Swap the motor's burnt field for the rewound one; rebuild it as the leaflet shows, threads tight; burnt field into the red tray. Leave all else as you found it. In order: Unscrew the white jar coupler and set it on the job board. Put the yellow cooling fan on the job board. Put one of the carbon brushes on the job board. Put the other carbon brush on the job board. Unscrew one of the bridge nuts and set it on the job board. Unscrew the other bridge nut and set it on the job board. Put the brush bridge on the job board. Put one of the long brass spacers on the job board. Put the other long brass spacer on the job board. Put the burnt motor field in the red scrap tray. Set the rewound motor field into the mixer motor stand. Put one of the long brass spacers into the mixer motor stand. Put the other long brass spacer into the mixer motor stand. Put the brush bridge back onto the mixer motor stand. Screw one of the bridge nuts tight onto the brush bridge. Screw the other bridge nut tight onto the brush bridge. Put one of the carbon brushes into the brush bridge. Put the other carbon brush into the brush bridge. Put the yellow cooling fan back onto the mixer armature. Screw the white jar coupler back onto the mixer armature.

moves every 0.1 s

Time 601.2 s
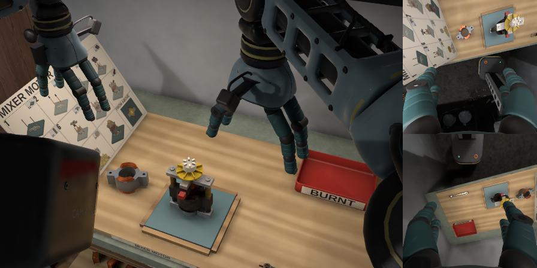C539 R519593360500600500420500561112t519434631i519566631m481566631r481434631e540554288 L439603405500600500580500439112t519566631i519434631m481434631r481566631e380564358

R500500498 L500499498t500502499i500498499m500502500r500499500
Lt500505498i500495498m500504500r500496500
Lm500516504r500484504
Lm500521505r500479505
Lm500521504r500479504
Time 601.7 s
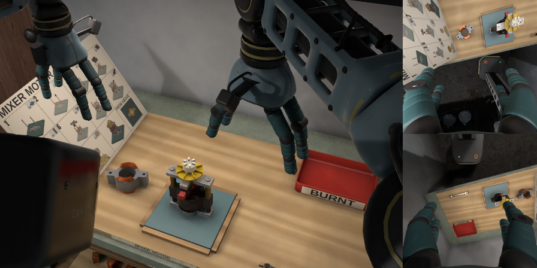C539 R519593360500600500420500561112t519434631i519566631m481566631r481434631e540554288 L439603405500600500580500439112t519571629i519430629m481446634r481554634e380564358

Lm500517502r500483502
Lm500512500r500488500
Lm500509499r500491499
Lm500507499r500493499
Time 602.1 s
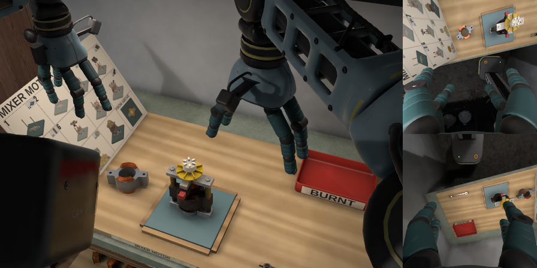C539 R519593360500600500420500561112t519434631i519566631m481566631r481434631e540554288 L439603405500600500580500439112t519571629i519429629m481463636r481537636e380564358

Lm500507498r500493498
Lm500507498r500493498
Lm500506498r500494498
Lm500506497r500494497
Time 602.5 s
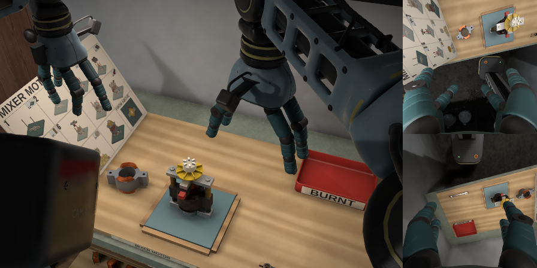C539 R519593360500600500420500561112t519434631i519566631m481566631r481434631e540554288 L439603405500600500580500439112t519571629i519429629m481471633r481529633e380564358

Lm500505498r500495498
hold
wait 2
L500499497
hold
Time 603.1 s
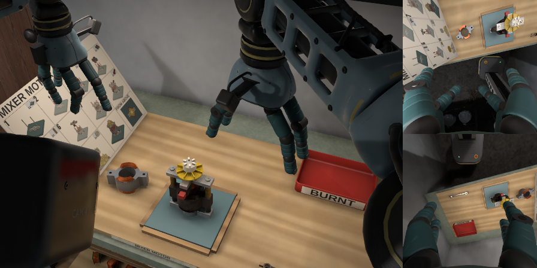C539 R519593360500600500420500561112t519434631i519566631m481566631r481434631e540554288 L439603405500600500580500439112t519571629i519429629m481476632r481525632e380564358

hold
L500499497
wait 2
R501501497t500501500i500499500m500499500r500501500
R507511495500498500500t500512500i500488500m500488500r500512500
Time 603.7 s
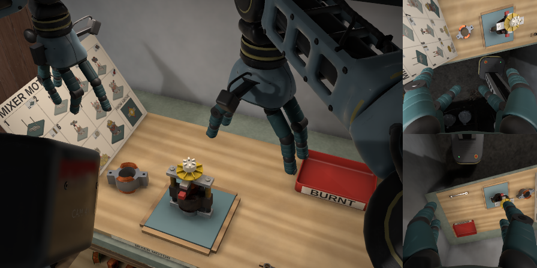C539 R519594360500600500420500560112t519435631i519565631m481565631r481435631e540554288 L439603404500600500580500439112t519571629i519429629m481476632r481525632e380565358

R514525491500497500500
R523541487501495500500t500511500i500489500m500489500r500511500 L501499498
R529553483500493500500t500511499i500490499m500490499r500510499e535511484
R533560481500492500500t500511500i500489500m500489500r500510500e536514483
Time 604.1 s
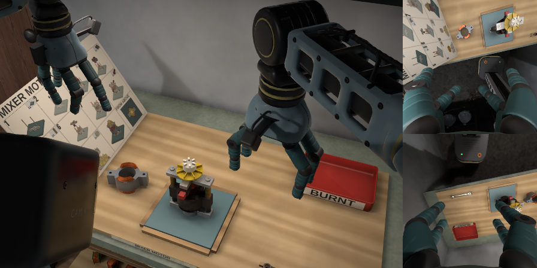C539 R527608356500600500417500555083t519451631i519550631m481550631r481450631e549556284 L439603404500600500580500439112t519571629i519429629m481476632r481525632e380564358

R534564480500492500500t500511500i500489500m500489500r500511500e534517484
R534564480500492500500t500512500i500489500m500489500r500511500e533520485
R533562480500492500500t500511500i500489500m500489500r500511500e530521486
R530554482500493500500t500511500i500489500m500489500r500511500e525520488
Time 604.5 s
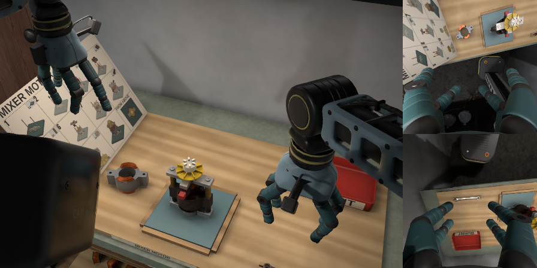C539 R538629350500600500412500547057t519465631i519538631m481538631r481462631e560562278 L439603404500600500580500439112t519571629i519429629m481476632r481525632e380564358

R524543485500494500500t500505500i500490500m500490500r500511500e518516491
R515527490500496500500t500504500i500495500m500495500r500505500
Rt500501500i500499500m500499500
Rt500507499i500491498m500491498r500508498
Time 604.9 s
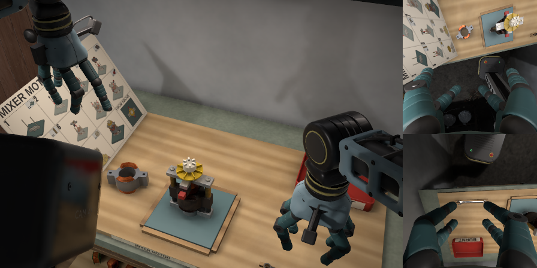C539 R543638347500600500410500543045t519470631i519531631m481531631r481469631e565566276 L439603404500600500580500439112t519571629i519429629m481476632r481525632e380565358

Rt500501500i500499500m500499500r500502500
Ri500499500m500499500r500501500
hold
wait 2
R501499497
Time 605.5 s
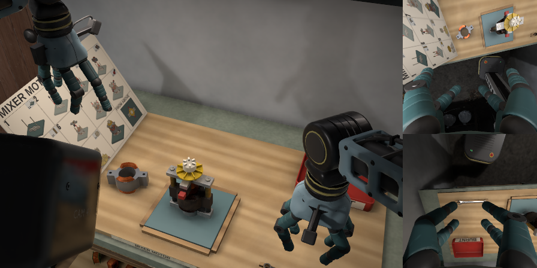C539 R543638347500600500410500543042t519471631i519529631m481529631r481471631e565566276 L439603404500600500580500439112t519571629i519429629m481476632r481525632e380565358

hold
hold
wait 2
L501500498
L503504498499502499500
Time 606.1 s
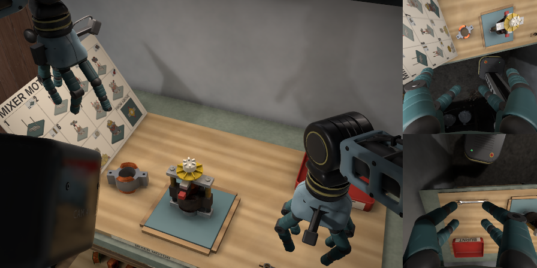C539 R543638347500600500410500543042t519471631i519529631m481529631r481471631e565566275 L439603404500600500580500439112t519571629i519429629m481476632r481525632e380565358

L507512496498504496500
L513523493495507493500e498508504
L520534490493510489500e497511505
L526544485491513485500e496515507
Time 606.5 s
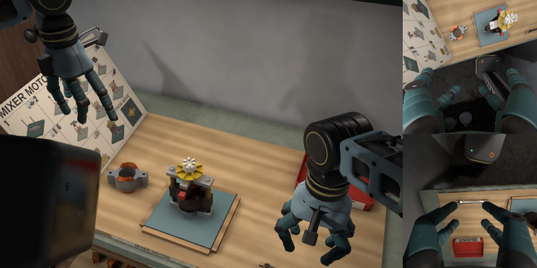C539 R543638347500600500410500543042t519471631i519529631m481529631r481471631e565566275 L443610403506600495575492434112t519571629i519429629m481476632r481525632e379567359

L532552480490515481500e493522508
L536558474491517476500e491527508
L538562471493519472500e487533506
L538564472501523468500e485538504
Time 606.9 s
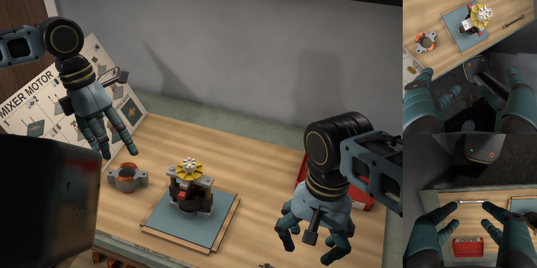C539 R543638347500600500410500543042t519471631i519529631m481529631r481471631e565566275 L455629396528594481556468424112t519571629i519429629m481476632r481525632e377575362

L533561483515529468500e482543500
L526551501533536472500e482544497
L520537520550542479500e485542496
L518521535562546486500e491538498
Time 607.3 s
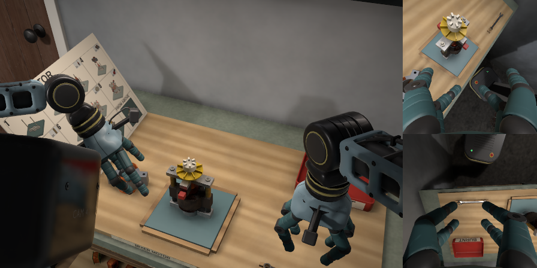C539 R543638347500600500410500543042t519471631i519529631m481529631r481471631e565566275 L464647395551586491512482402112t519571629i519429629m481476632r481525632e371589361

L520506542570549493500e495534500
L526492543576550499500
L535480538580550503500e504533506
L542472530579545504500e509529509
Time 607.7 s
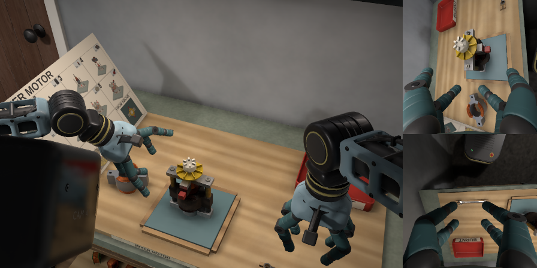C539 R543638347500600500410500543042t519471631i519529631m481529631r481471631e565566275 L473647410561574527460559430112t519571629i519429629m481476632r481524632e370600362

L548469518572538502500e512524511
L551469504562530496500e514518512
L555467487552528489500e515515512
L563460462550536484500e516513513
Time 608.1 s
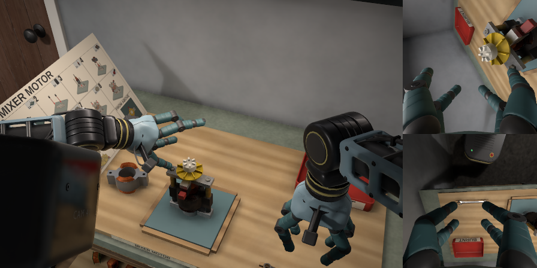C539 R543638347500600500410500543042t519471631i519529631m481529631r481471631e565566275 L489637415577544546448585506112t518578625i519429629m481476632r481524632e374607365

L573445429561552482500t500490505e523512517
L581432392584568483500t501477512
L566435363605573483500
L538451355616570478500e540499525
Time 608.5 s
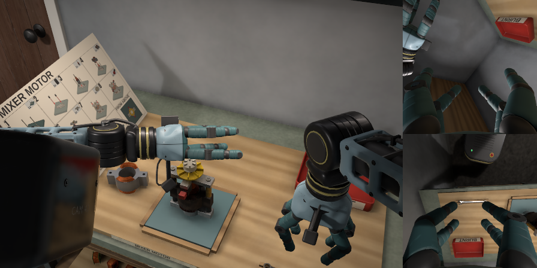C539 R544639347500600500410500543042t519471631i519529631m481529631r481471631e565566275 L514616384600503501498544590112t519566631i519429629m481476632r481524632e383609372

L510476362617567472500t500498501e541492524
L489501380612565467500e541484522
L476524404605565466500e541481519
L469541431597566467500e539477516
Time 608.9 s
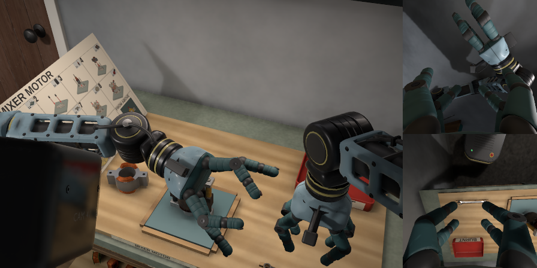C539 R543638347500600500410500543042t519471631i519529631m481529631r481471631e565566275 L513613340575517436552425541112t519564632i519429629m481476632r481524632e396606379

L465550458588566471500e537474513
L464551484580566476500e536470509
L465546506572564482500e533468506
L469539523564560488500e528470504
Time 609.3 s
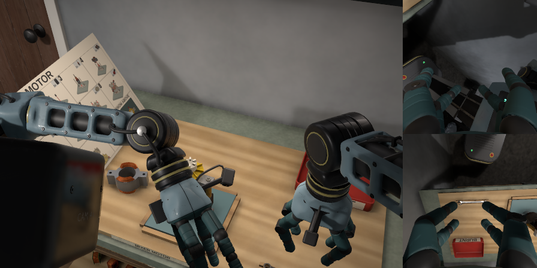C539 R544638347500600500410500543042t519471631i519529631m481529631r481471631e565567275 L501631331535567435513427432112t519564632i519429629m481476632r481524632e407597382

L473529534557555494500e524470502
L478520539549549498500e524472499
L482510540543543502500e520474498
L486503538536536504500e517478497
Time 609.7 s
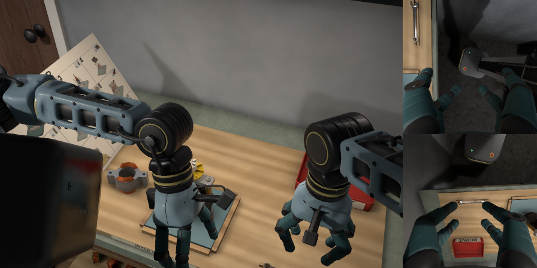C539 R543638347500600500410500543042t519471631i519529631m481529631r481471631e565566275 L492640343511595471460477411112t519564632i519429629m481476632r481524632e413588382

L489498533529528505500e514482497
L492496526522521505500e510487498
L495496518515514504500e508490498
hold
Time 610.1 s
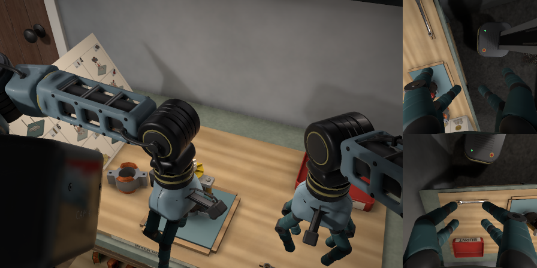C539 R544638347500600500410500543042t519471631i519529631m481529631r481471631e565566275 L489639354501600496437498422112t519564632i519429629m481476632r481524632e417583381

L499499504504503502500
L499499501
hold
hold
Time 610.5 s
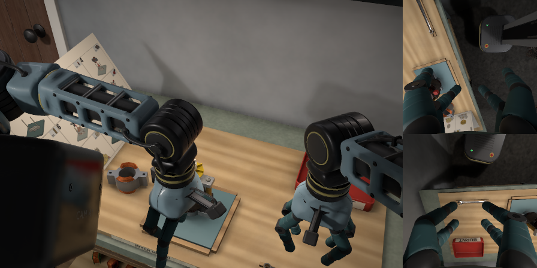C539 R544638347500600500410500543042t519471631i519529631m481529631r481471631e565566275 L489639355500600500435500424112t519564632i519429629m481476632r481524632e417582381

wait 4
L499500499
hold
hold
hold
B501501501
B505508508
B511519520
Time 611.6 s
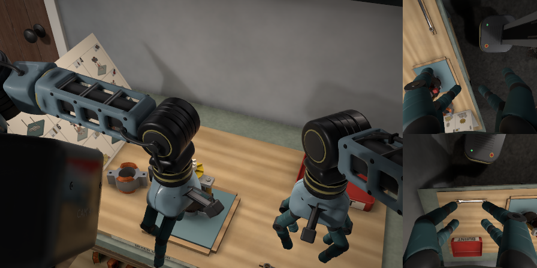C539 R542638350500600501409499542042t519471631i519529631m481529631r481471631e565566278 L487639357499600500436500423112t519564632i519429629m481476632r481524632e416582382

B518531532
B524541542
B528548548
R497499501 B529551551
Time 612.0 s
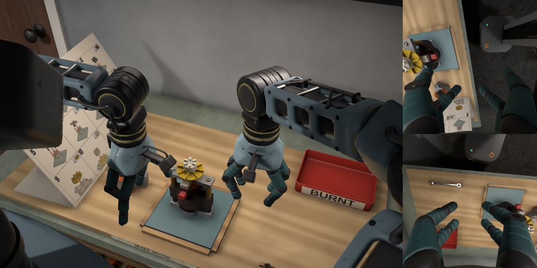C539 R520639382500600500404500529042t519471631i519529631m481529631r481471631e554566309 L465639382500600499447499415112t519564632i519429629m481476632r481524632e394582394

B529549550
B526544546
B521537538
B515527527
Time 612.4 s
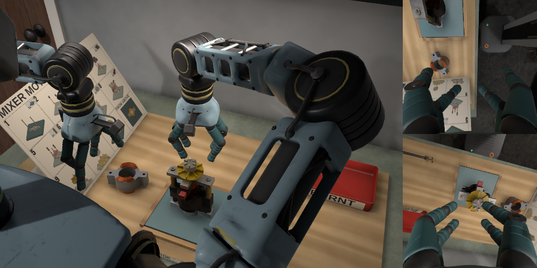C539 R495638408500600500401500517042t519471631i519529631m481529631r481471631e538566342 L440639401500600499459499409112t519564632i519429629m481476632r481524632e367582405

B508514515
hold
hold
hold
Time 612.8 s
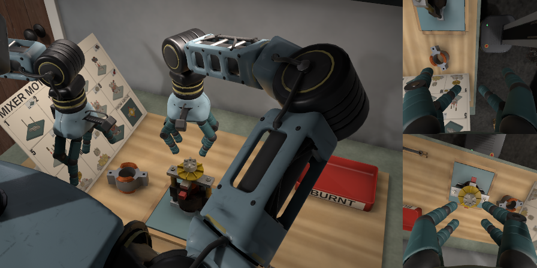C539 R493638410500600500401500515042t519471631i519529631m481529631r481471631e535566348 L438639402500600500460500408112t519564632i519429629m481476632r481524632e363582407

hold
hold
hold
hold
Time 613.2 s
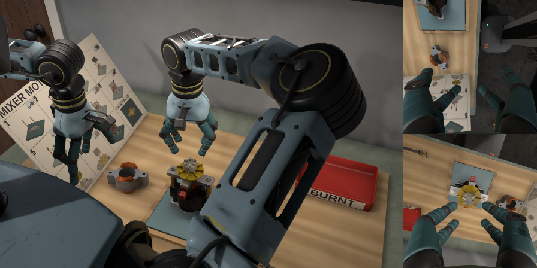C539 R492638411500600500401500515042t519471631i519529631m481529631r481471631e535566348 L438639403500600499460499408112t519564632i519429629m481476632r481524632e362582406

hold
hold
hold
hold
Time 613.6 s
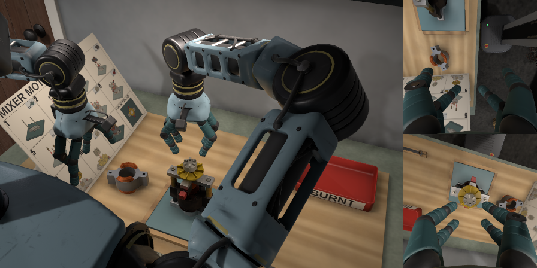C539 R493638410500600500401500515042t519471631i519529631m481529631r481471631e535566348 L438639402500600500460500408112t519564632i519429629m481476631r481524632e362582406

hold
R502507500500514500500t500501500i500499500m500499500r500501500 L510504493508512497500
R505514501500526500500 L522509486516524495500
R505520501500525500500 L534514479525535495500
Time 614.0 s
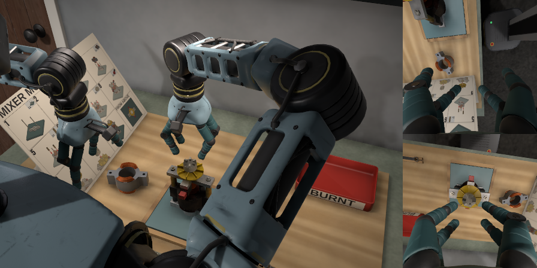C539 R493641411500600500405500532041t519472631i519528631m481528631r481472631e535567349 L442641400504599510446511416112t519564632i519429629m481476632r481524632e364582407

R504521500e497505506 L540517477530541497500
R502520500501506500500 L544518477534544499500
R501517499 L545518478536545502500
L546519479538543506500
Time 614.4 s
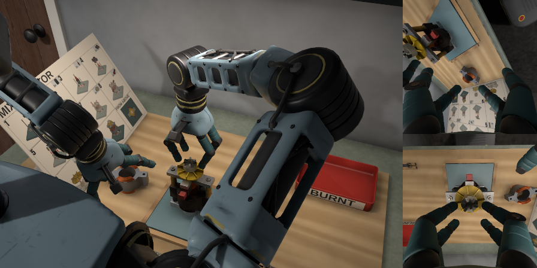C539 R494648411500600500408500540040t519472631i519528631m481528631r481472631e534568350 L457647394517589543414535462112t519564632i519429629m481476632r481524632e382579409

R499505498500500500500 L547519481540541510500
L549520484541538514500
L550520487542535517500
R500499499 L549521491542531519500
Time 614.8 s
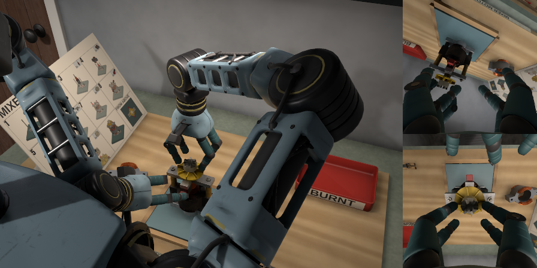C539 R494649411500600500408500540040t519472631i519528631m481528631r481472631e534569350 L474654390529565570404524517112t519564632i519429629m481476632r481524632e413576402

L546522496540526518500e572519457
L534521504529518513500e543529477
L522520510516510507500e519531494
L512518516507504503500e504524504
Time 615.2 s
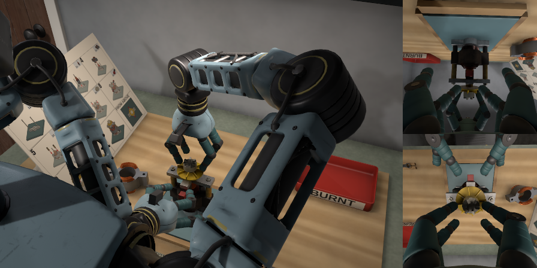C539 R495648411500600500408500540040t519472631i519528631m481528631r481472631e534569350 L486661391535546581408501540112t519564632i519429629m481476631r481524632e431583392

L507516518e496521510
L506513517e493519511
L506511516e493516510
L506509515
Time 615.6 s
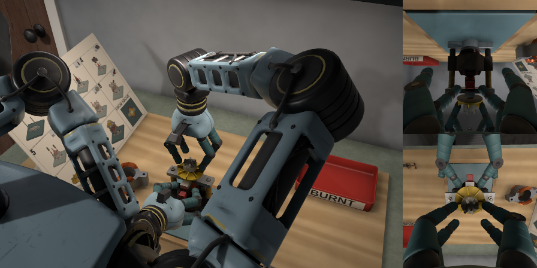C539 R494648411500600500408500540040t519472631i519528631m481528631r481472631e534569350 L488665397536546582408500540112t519564632i519429629m481476632r481524632e430590394

L506508516
L506508516
L505508514
L503506509
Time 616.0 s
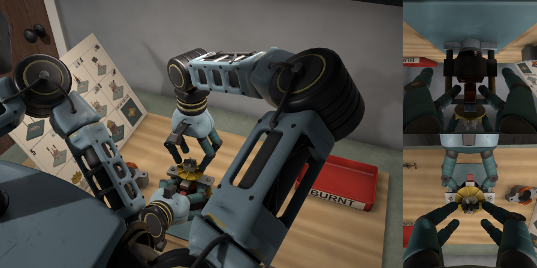C539 R494648411500600500408500540040t519472631i519528631m481528631r481472631e534568350 L491668403536546582408500540112t519564632i519429629m481476631r481524632e429592395

L501502505
hold
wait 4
R498500499
R497500500 L498499499
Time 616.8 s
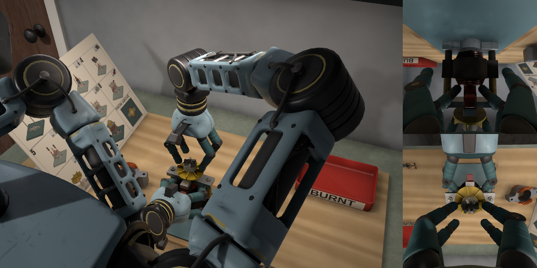C539 R494648411500600500408500540040t519472631i519528631m481528631r481472631e534568350 L491669404536546582408500540112t519564632i519429629m481476632r481524632e429592396

hold
hold
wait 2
Lm500510501r500490501
Lm500516496r500484496
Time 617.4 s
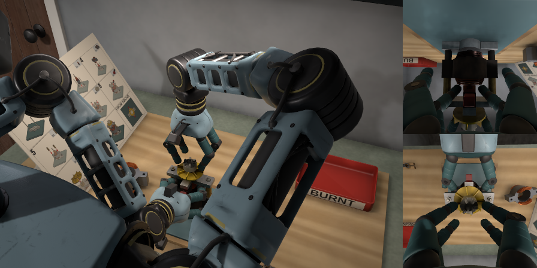C539 R494649411500600500408500540040t519472631i519528631m481528631r481472631e534568351 L491669404536546582408500540112t519564632i519429629m481477632r481523632e429592396

Lm500517496r500483496
Lm500518493r500482493
Lm500518493r500482493
hold
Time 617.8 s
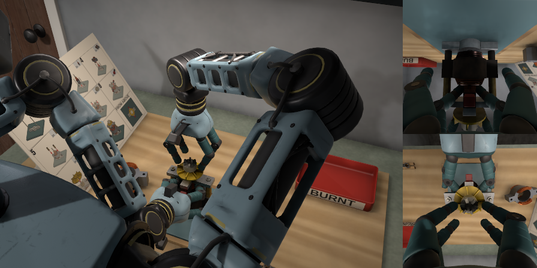C539 R494649411500600500408500540040t519472631i519528631m481528631r481472631e534568351 L491669404536546582408500540112t519564632i519429629m481483631r481517631e429592396

hold
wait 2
L499503500e498505502
L499505500e498511503
L499508500e497515504
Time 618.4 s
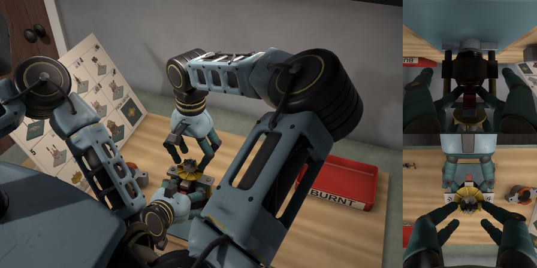C539 R494648411500600500408500540040t519472631i519528631m481528631r481472631e534569351 L491669404536545582408500540112t519564632i519429629m481483631r481517631e429593396

L499510500e497516504
hold
hold
L499505500499500500500
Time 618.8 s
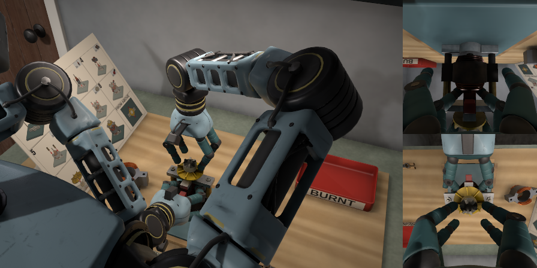C539 R494648411500600500408500540040t519472631i519528631m481528631r481472631e534568351 L491670404536544582408500540112t519564632i519429629m481483631r481517631e428596397

hold
hold
R500499499t500506500i500494500m500494500r500506500
Rt500505499i500495499m500495499r500505499
R500499499500499500500t500514495i500478493m500478493r500522493
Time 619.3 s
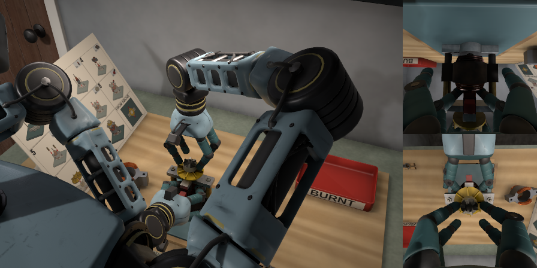C539 R494648411500600500408500540031t519477631i519524631m481524631r481476631e534568351 L491670404536544582408500540112t519564632i519429629m481483631r481517631e428596397

Rt500505500i500495500m500495500r500505500
Rt500498501i500502501m500498501r500502501
R499499500500499500500t500500501i500499500m500502502r500498502
Rt500514495i500477491m500481492r500519492
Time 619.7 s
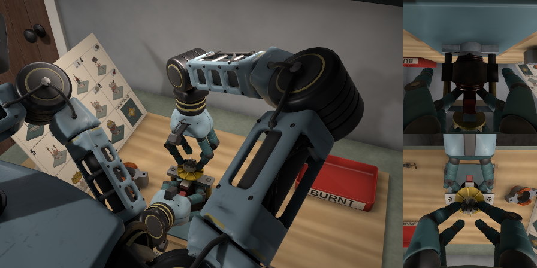C539 R494648411500600500408500539028t519478631i519521631m481517630r481483630e534568351 L491670404536544582408500540112t519564632i519429629m481483631r481517631e428596397

R499500500500498500500t500527487i500461478m500464478r500536478
R498500500500491500500t500531482i500456469m500461470r500539470
R497500501500483500500t500530484i500457470m500471477r500529477
R495500501500476500500t500531484i500455469m500470477r500530477
